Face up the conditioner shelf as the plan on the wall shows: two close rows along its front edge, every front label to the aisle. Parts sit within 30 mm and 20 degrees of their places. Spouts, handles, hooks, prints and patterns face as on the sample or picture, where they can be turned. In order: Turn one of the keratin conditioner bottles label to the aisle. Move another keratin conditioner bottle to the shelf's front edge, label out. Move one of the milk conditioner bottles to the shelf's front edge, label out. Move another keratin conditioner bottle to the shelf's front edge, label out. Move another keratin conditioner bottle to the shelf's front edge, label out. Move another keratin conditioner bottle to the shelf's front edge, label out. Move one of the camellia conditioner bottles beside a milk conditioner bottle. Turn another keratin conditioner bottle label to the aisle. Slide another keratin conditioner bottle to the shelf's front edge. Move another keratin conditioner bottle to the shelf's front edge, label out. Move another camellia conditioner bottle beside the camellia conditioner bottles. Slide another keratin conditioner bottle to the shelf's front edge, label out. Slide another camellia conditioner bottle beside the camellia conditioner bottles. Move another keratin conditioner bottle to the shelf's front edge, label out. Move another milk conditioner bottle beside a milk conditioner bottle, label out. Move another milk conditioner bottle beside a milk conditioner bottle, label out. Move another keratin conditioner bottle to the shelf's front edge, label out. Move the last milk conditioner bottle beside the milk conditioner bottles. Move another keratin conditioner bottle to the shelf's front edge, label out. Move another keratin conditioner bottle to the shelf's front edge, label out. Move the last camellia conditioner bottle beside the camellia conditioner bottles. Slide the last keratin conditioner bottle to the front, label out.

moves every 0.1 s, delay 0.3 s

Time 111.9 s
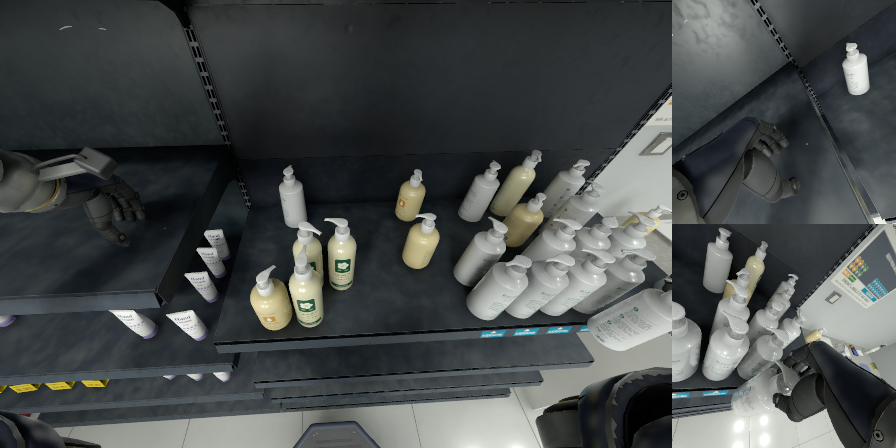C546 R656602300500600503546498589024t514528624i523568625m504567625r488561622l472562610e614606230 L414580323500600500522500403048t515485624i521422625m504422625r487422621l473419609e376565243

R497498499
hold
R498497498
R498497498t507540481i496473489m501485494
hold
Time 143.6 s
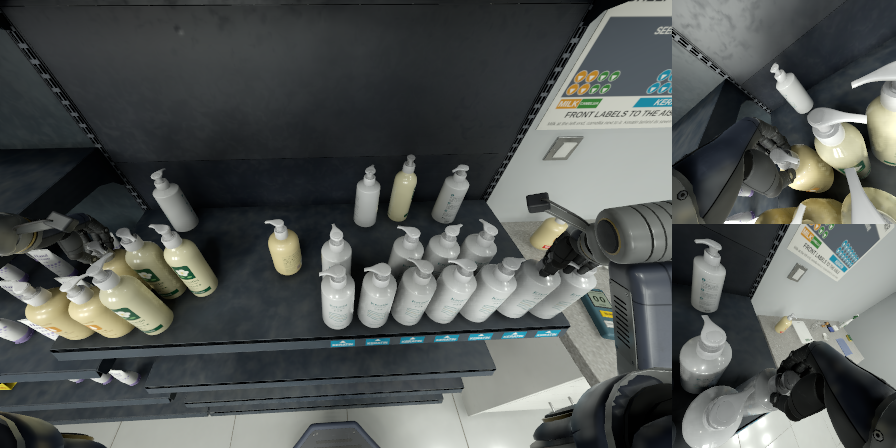C546 R609603319501600502571498571024t517527624i523568626m504566625r488560621l473562609e612610251 L378608330500600502522502402023t515471624i522432625m504435625r487439622l472437609e377565224

R501502498500500501500 L500502498
R501509498t502528490i498480493m501491496 L499508498t504472489i498519494m500510496
R501509499t501510498i499493499m500497499 L499507498t501490498i499507499m500503499
R500504499t500499500i500501500m500501500r500501500l500501500 L500503498t500501500i500499500m500499500r500499500l500499500
Rt500498500i500502500m500502500r500503500l500503500 Lt500502500i501498500m501498500r500497500l500497500
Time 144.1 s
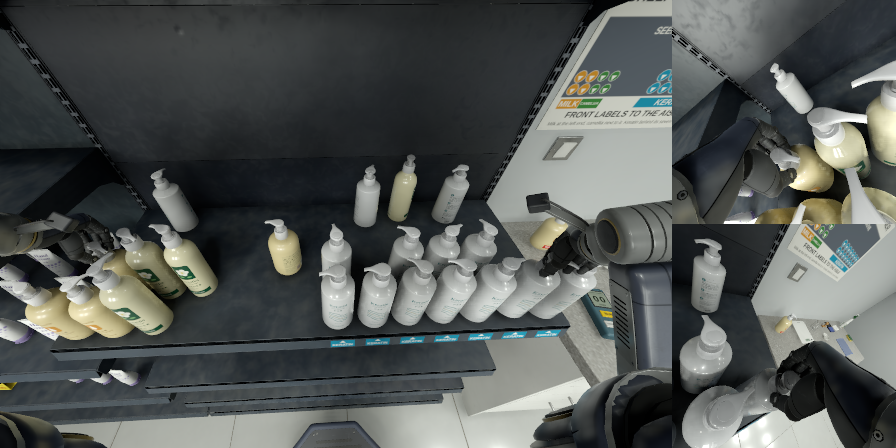C546 R609604319501600502571498571024t517527624i523568626m504566625r488560621l473562609e612610251 L378608330500600502522502402023t515471624i522432625m504435625r487439622l472437609e377565224

Rt500497500i500503500m500503500r500504500l500504500 Lt500503500i501497500m500497500r500496500l500496500
Rt500496500i500504500m500504500r500505500l500505500 Lt500504500i500497500m500496500r500495500l500495500
Rt499489499i500511499m500511499r500512500l500513500 Lt499512500i500489500m500488500r500485500l500487500
Rt499491500i499508499m500509500r500512500l500515500 Lt499510500i499491499r500486500l500487500
R501499498t499494500i499504499r500512500l500511500 L500498499i499496499m500493499l500489500
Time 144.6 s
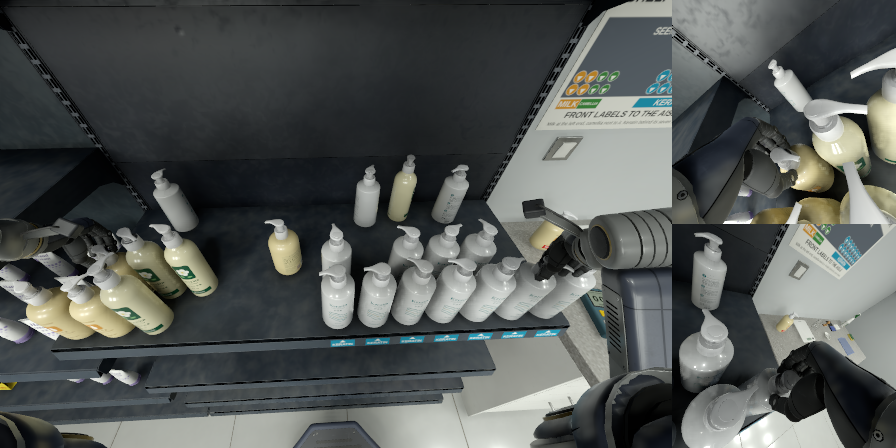C546 R609606319501600502571498571030t517524625i522571626m504568626r488563621l473564609e610613250 L378611330500600502522502402028t516474624i522429626m504433626r487437622l472435609e377567225

R501492499i499500500l500506500e510489501 L500492499
R500484499l500502500e519478503 L501484499499500500500
R500476500499499500500e525468506 L503473499
R498472502499498501500e527459506 L507465500499501500500
R493477506499495501500e522462505 L516466502499502500500
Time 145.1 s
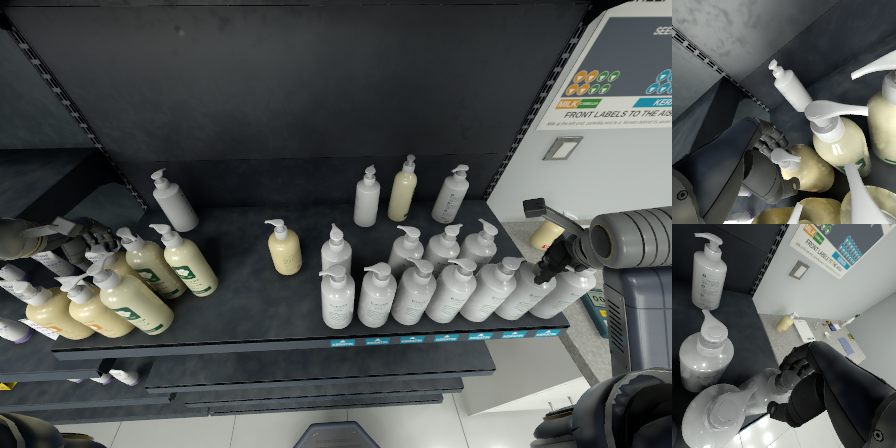C546 R609605319501600502571498571049t516515624i522579625m504578626r488578621l472580609e612611250 L378610330500600502522502402048t515485624i521421625m504422625r487422622l472420610e377566225

R487486512499491501500e515471506 L527471504499504499500
R477494521500484501500e511473508 L539474507499505499500
R468498529500479500500e512468509 L549476510500507500500e500480521
R462499535500475500500e509466515 L556483511500508500500e502483525
R458499539501471501500e501479526 L558491511500508500500e501487529
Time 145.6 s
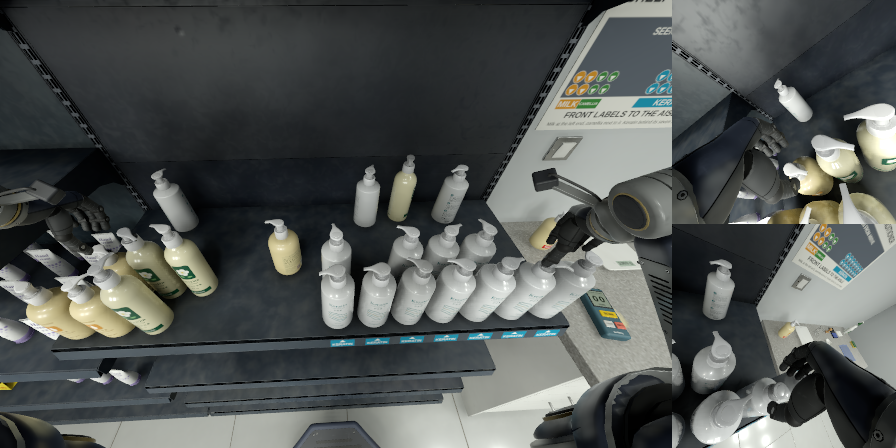C546 R606594322500600500565500576048t516515624i521579626m504578626r488579621l472581609e623592253 L385594331500600500519500402049t515485624i521422625m504422625r487421622l472420610e377557229

R456499541501470501500e493492535 L558498511500507500500e503489532
R455500541501470500500e487500540 L557503511500507500500e504491535
R455500541501470500500e482504542 L555512510500508499500e506497536
R455499541501470501500e479502541 L553520509500507499500e507502537
R455499540501470501500e477498540 L551523508500507500500e510505540
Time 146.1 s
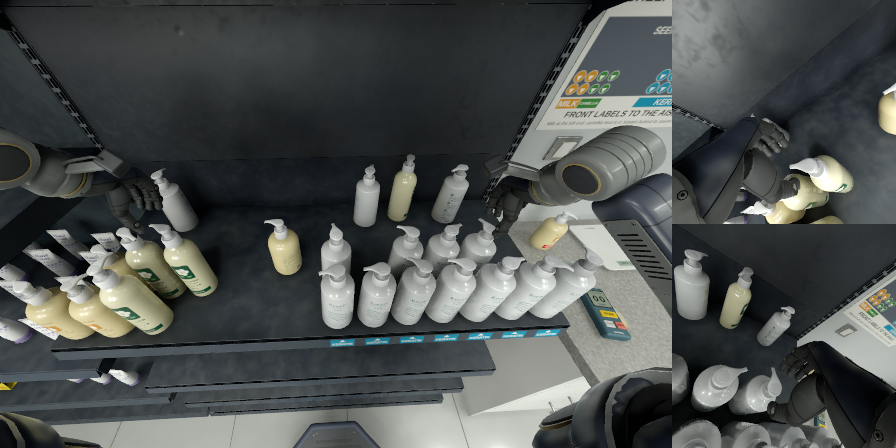C546 R585593342500600499522501598048t516515624i521579626m504578626r488579621l472581609e626579265 L415586338500600500505500400049t515485624i521422625m504422625r487421622l472420610e377547243

R456498539502470500500e475494540 L551520509501507500500e513504542
R459495537502473500500 L554513509501507500500e516514546
R463492534501475501500 L556505509500507500500e522514549
R466496531501477501500 L551500509500507500500e524507543
R467502529501478500500 L543499508500506500500e523500534
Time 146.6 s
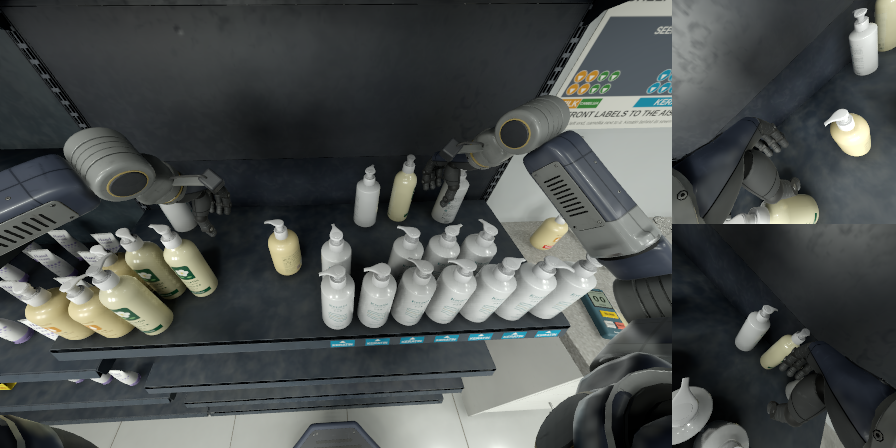C546 R560593365500600499466501594048t516515624i521579626m504578626r488579621l472581609e614577287 L444596343500600500491500400049t515485624i521422625m504422625r487421622l472420610e382547264

R466504529501478500500 L530499504500504499500e517497522
R465504530501477500500 L517499501e511499513
R468502527501479500500 L507499500501501500500
R473500522501483500500
R482499515501489500500 L499499498
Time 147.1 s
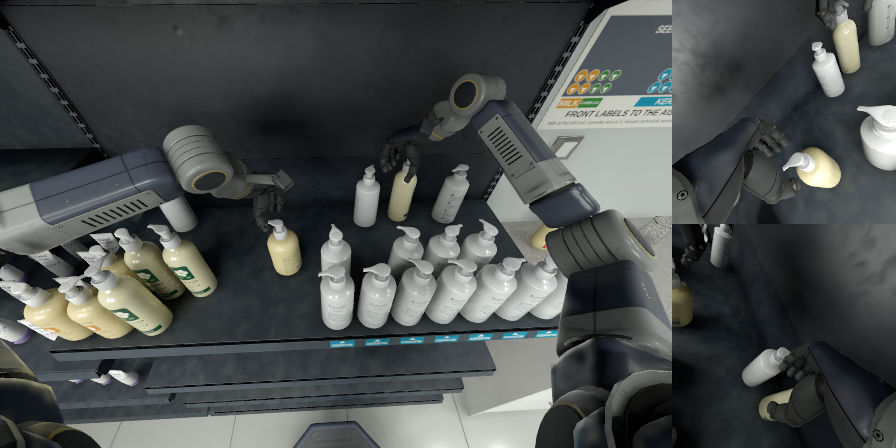C546 R541592383500600499428501570048t516515624i521579626m504578626r488579621l472581609e596571305 L469598348500600499479499402049t515485624i521422625m504422625r487421622l472420610e393550284

R490499507501493500500
R498500502
R502500499
hold
hold
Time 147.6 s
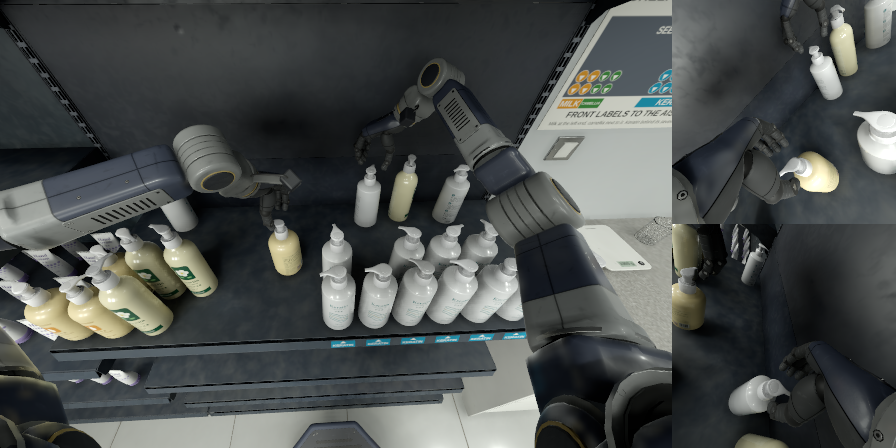C546 R528593394500600499411500547048t516515624i521579626m504578626r488579621l472581609e576563314 L472597348500600500479500402049t515485624i521422625m504422625r487421622l472420610e396550286

hold
hold
R499499498 L499500500
R499499498 L499500500
hold
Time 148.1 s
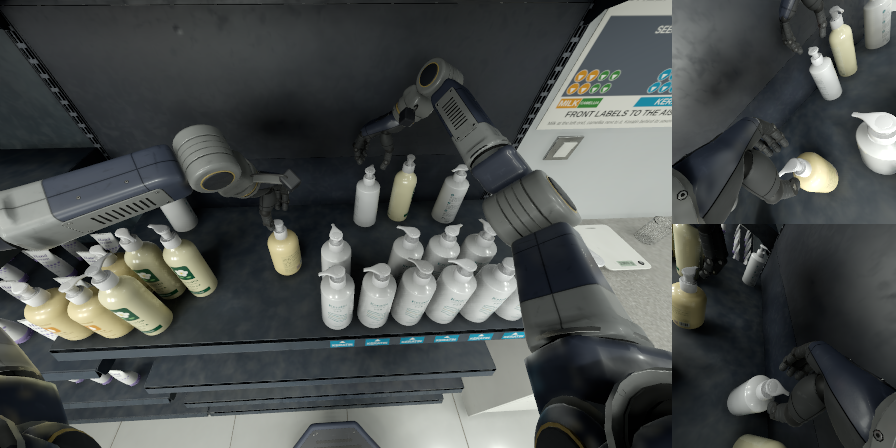C546 R528593395500600500411500546048t516515624i521579626m504578626r488579621l472581609e575563315 L471597348500600500479500402049t515485624i521422625m504422625r487421622l472420610e395550286

hold
R500504498 L501504499
R500510498501500500500 L501509498500500499500
R501517498 L501516498
R501520498 L501521498
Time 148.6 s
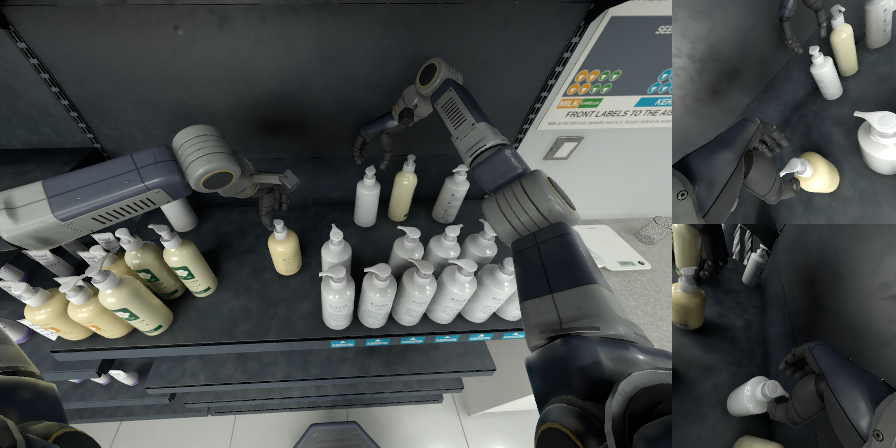C546 R528593395500600500411500546048t516515624i521579626m504578626r488579621l472581609e575563315 L471598349500600500479500402049t515485624i521422625m504422625r487421622l472420610e395550286

R501520498 L501520498
R501517498t499505500i500496500m500495500r500496500l500496500 L500516499t500495500i500504500m500504500r500504500l500503500e500506501
R501512498t499513500i500488500m500487500r500488500l500488500 L500512499t500487500i500512500m500511500r500512500l500511500
R500509497i500488500l500488500 L500509498m500511500r500512500
Rt500511500i500487500m500487500r500488500l500488500 Lt500489500i500511500m500511500r500512500l500511500
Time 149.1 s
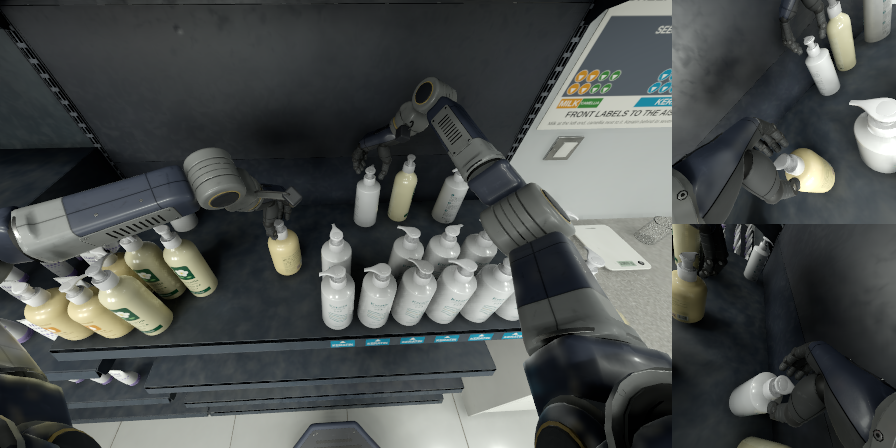C546 R528602395500600500411500546048t516515624i521579626m504578626r488579621l472581609e576569314 L472606348501600500479500402049t515485624i521422625m504422625r487421622l472420610e395556286

Rt500503500i500499500m500494500r500496500l500495500 Lt500499500i500504500m500504500r500504500l500505500
Rt501508498i499494499m500498499r500495500l500495500 L500500499t502486496i500507498m500501499
Rt503527491i499486495m501494496 Lt504469488i499515494m501505497
Rt505541481i499478491m501490494 Lt505458480i499521492m501508496
Rt506543478i499475490m501488494 Lt505461481i499523491m501509496
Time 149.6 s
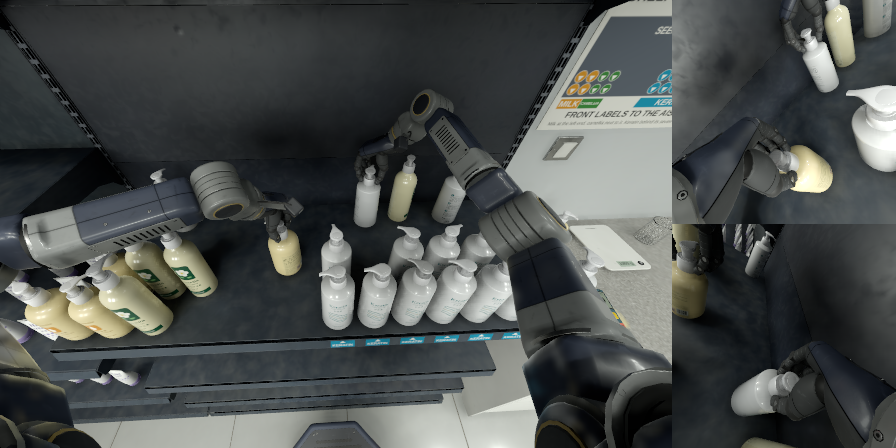C546 R528606395500600501411500546027t514524625i522568626m504565627r488564621l472566609e577572314 L472611349501600500478500402027t515475625i521432626m504434625r487436622l472433610e395557286

Rt506543479i499473490m501485494r500498500l500498500 Lt505462482i499527491m500513496r500503500l501503500
Rt506541480 L500499499i499528490m500514495
R500493498 L497494499500499500500
R502486496500501500500 L493490500500496500500i497527490
R508477492500504501500 L484488501501492500500
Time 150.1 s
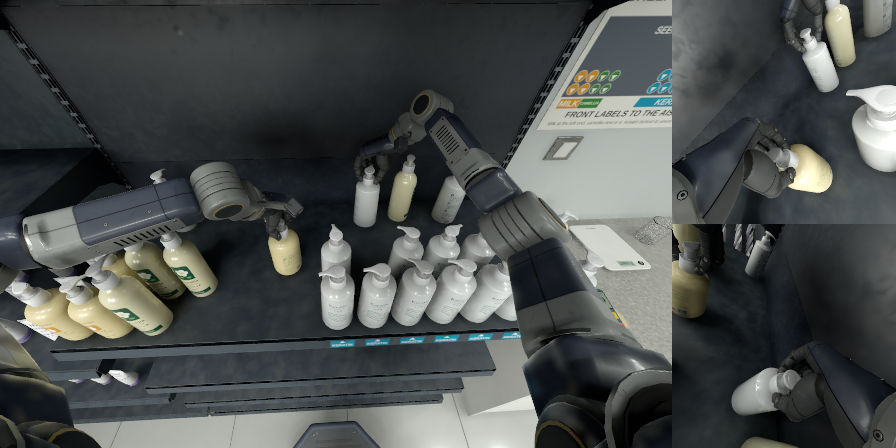C546 R528607395500600500411500546024t515529624i522569626m504567625r488561621l472563609e577572314 L471611349501600500479500402023t515470623i522431625m504432625r487435622l472434610e394557286

R514473486501507501500e522494493 L474488501502487500500
R523471478501512501500t507539481 L462491501502480500500e491493487
R529472473500515502500 L451495502501474500500e491495486
R529477475500515501500 L444497505500471500500e491497486
R526481480500513500500 L440498507500470501500e492499488
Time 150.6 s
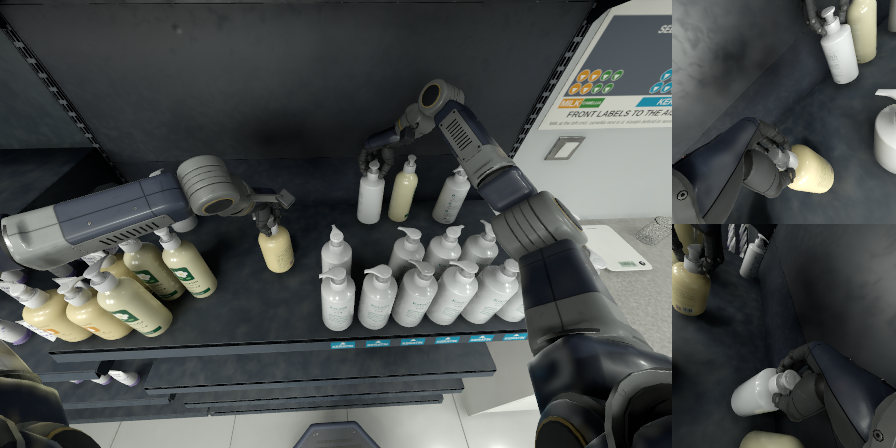C546 R532600391499600500414499551024t514529624i524568626m505567626r488560621l472562609e583571310 L464608349501600501491501400023t514470623i523433625m503433625r487438622l473436610e392556282

R525485484500513500500t507538482i496474490 L439499507500469501500e494497490
R526490484500514500500 L440499506500469500500e496498493
R531500482499515500500 L444498503500471501500e497499495
R538509480500517500500 L447497500500473501500e498497496
R544519478500519500500 L446497498500472501500t507462482e499499498
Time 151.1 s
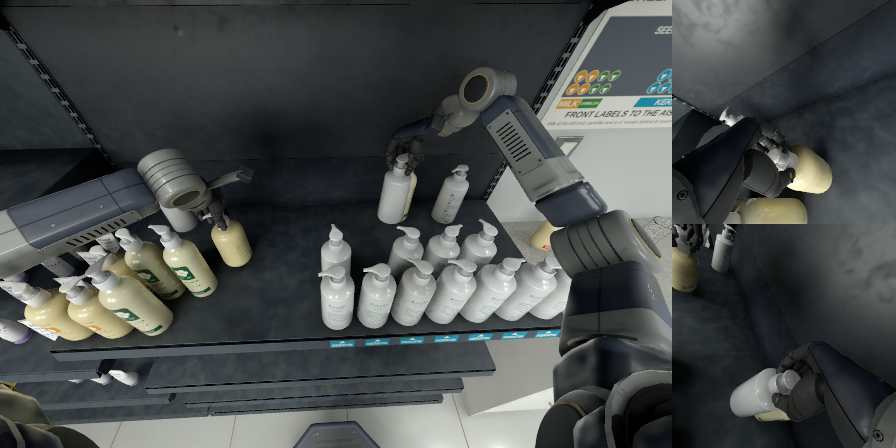C546 R546588381498600502431497573024t514528624i524568626m505567626r488560621l472562609e601571302 L433607354500600502544502410023t514470623i523433625m503433625r487438622l473436610e386554274

R548523478500521500500 L443496496500470501500e500500500
R548523480500521500500 L441498494500469501500e501500502
R545519481500520500500 L441498493500470500500e501500502
R546511481500521500500 L447498492500473500500e502500504
R548503479500522500500 L454498489500477501500e502502505
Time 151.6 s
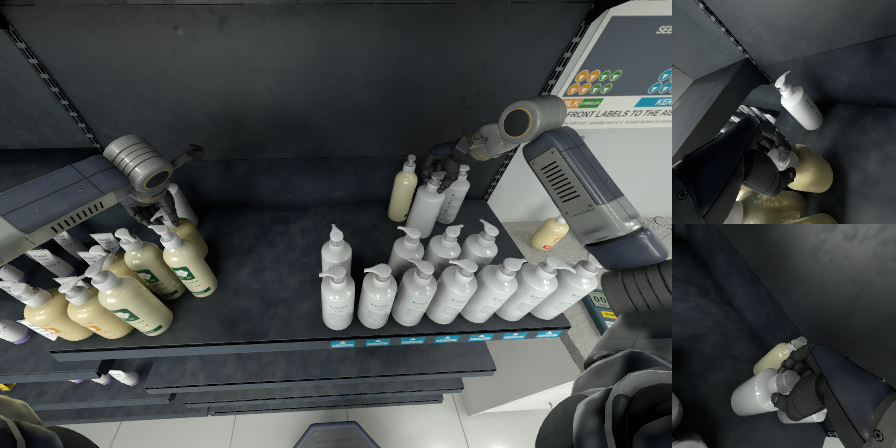C546 R568596371499600502461498592024t516528624i522569626m504566626r488560621l472562609e615579285 L402607355499600501585501448022t515470623i523432626m503433625r487438622l473436610e384553271

R546499478500521500500 L464498487500481501500e501500502
R544498478499520500500 L472497486500484501500t505463482i497527489
R545498476499521500500 L478496485500486501500
R546498474500522500500 L481497484500488500500
R547498472500523500500 L483498483500488500500
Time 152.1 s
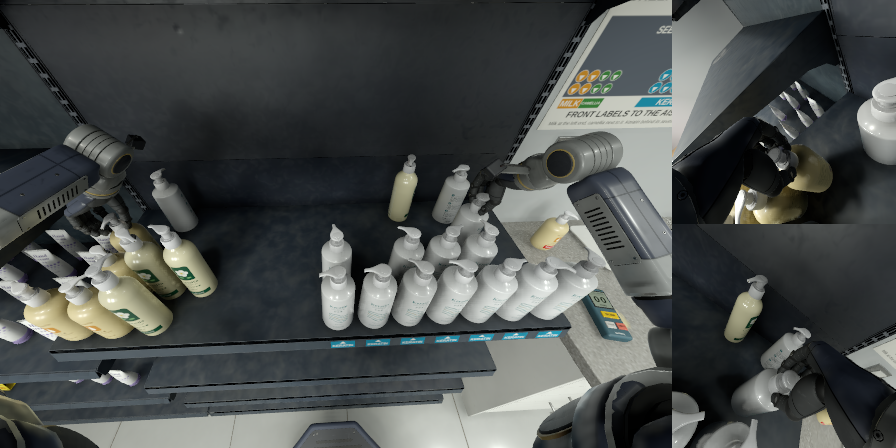C546 R594603361499600503500497600024t516528624i522569626m504566626r488560621l472562609e623586267 L374608350499600500600501494022t516470623i523432626m503433625r487438622l473436610e384554270

R546497472500523500500e504501479 L484497481500488500500
R539498475500519500500e504499482 L487497478500488500500
R530499480500515499500e502500487 L489497477500487501500
R520499486500510499500e501499493 L490498476500487501500t503463482m502513495
R512499492500506500500 L492499477499489500500
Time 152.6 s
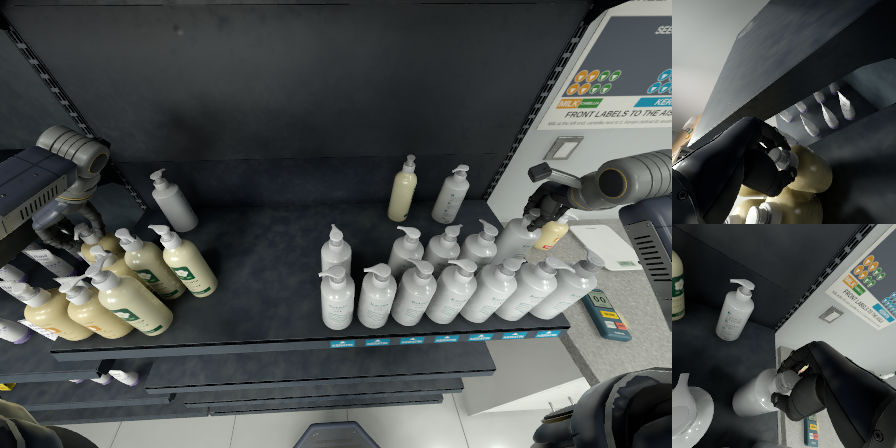C546 R619603348499600503542498591024t516528624i522569626m504566626r488560621l472562609e625588253 L363607342499600500598501519022t517470623i521432626m502434625r487438622l473436610e383555268

R505499496 L494500481499491500500
L497500486500493500500
R500498498 Le500497499
L500498496t502463482m502513494
hold
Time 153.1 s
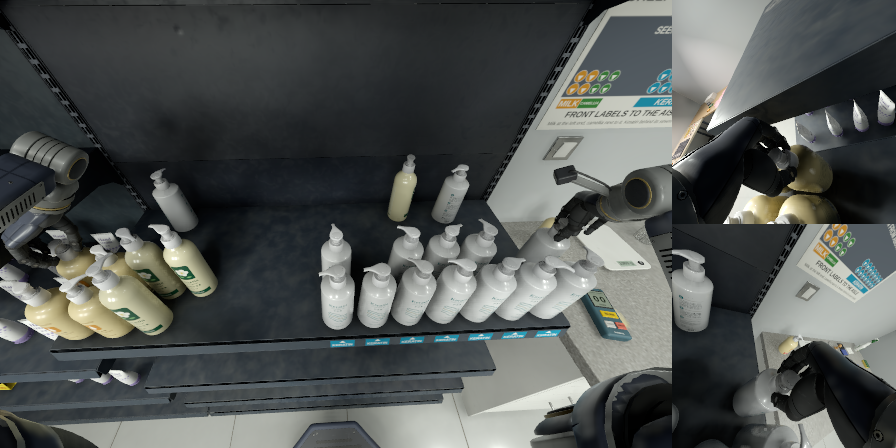C546 R629604342500600503557498582024t516528624i521569626m504566626r488560621l472562609e625589249 L358608331498600499592502540022t517470623i521432626m503434625r487438622l473436610e381555264

hold
hold
R500497498
hold
R501497498
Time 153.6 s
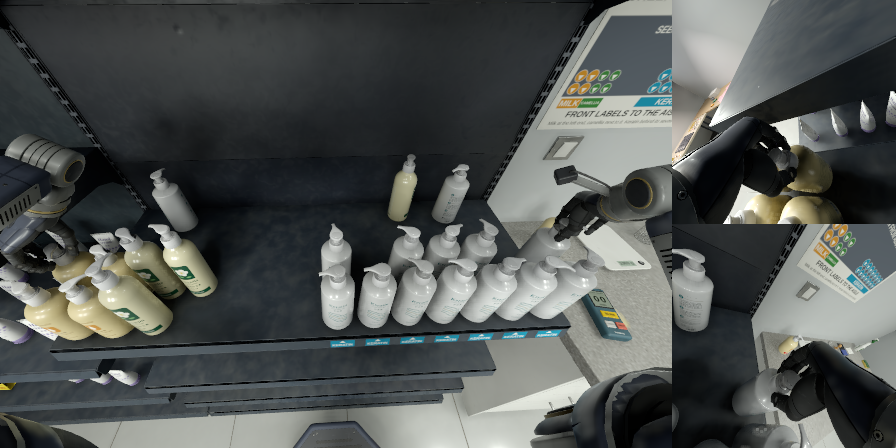C546 R629603342500600503557498582024t516528624i521569626m504566626r488560621l472562609e625588248 L358608329498600499590502543023t516470623i521432626m503434625r487438622l473436610e381554262

R501497498 Lt502463482
hold
hold
Rt504538482m500486494
hold
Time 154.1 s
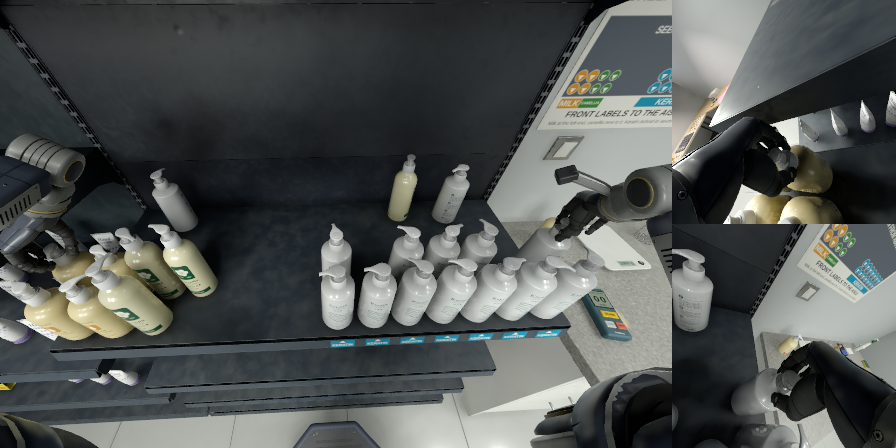C546 R630603342500600503557498582024t516528624i521569626m504566626r488560621l472562609e626588248 L358608329498600499590502543023t516470623i521432626m503434625r487438622l473436610e381554262

R500498498
R500502497499500500500 L500500498
R500507496t504529489i499480494m501489496 L501505499501500501500t501472489i499521493m502511496
R500507497t501510498i500493499m500496499 L501506499t500490497i499507498m501504499
R500503498t500499500i500501500m500501500r500501500l500501500 L500504498t500501500i500499500m500499500r500499500l500499500
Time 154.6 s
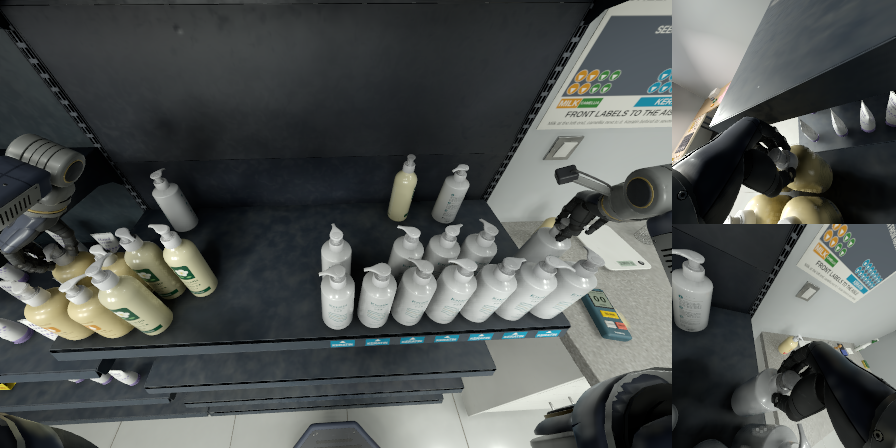C546 R630603342500600503557498582024t515528624i521569626m504566626r488560621l472562609e625588248 L358608329498600499590502543023t515470623i521432626m503433625r487438622l473436610e381554262

Rt500498500i500502500m500502500r500503500l500503500 Lt501502500i499497500m499498500r500497500l500497500
Rt500497500i500503500m500503500r500504500l500504500 Lt501502500i500497500m500496500r500496500l500496500
Rt500497500i500504500m500504500r500505500l500505500 Lt500503500i500496500m500496500r500495500l500495500
Rt500488499i499511499m500511499r500512500l500513500 Lt500513500i500489500m501489500r500488500l500487500
Rt500490500i499508499m500509499r500512500l500513500 Lt500514500i499493500m501492500r500488500l500487500
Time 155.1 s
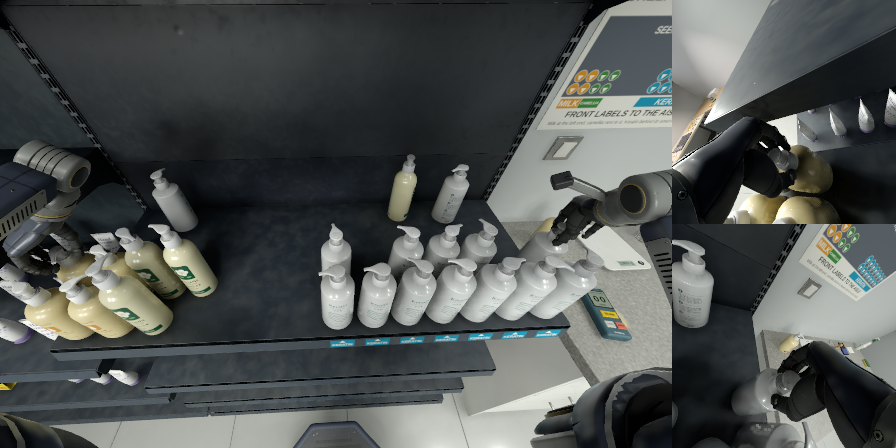C546 R630606341500600502557498582028t515526624i522571626m504568626r488561621l472563609e625590248 L358610330497600500590503543027t515473624i522430626m503432625r487437622l473435610e380556263

Rt500493500i499503499r500512500l500512500 L500499499t500510500r500490500
R500494499i500499500 L501492499500500499500t500502501l500496499
R500486499499500500500 L501484499
R500477499 L501476500500501499500t500498500
R500471499e506479509 L501471502501502499500
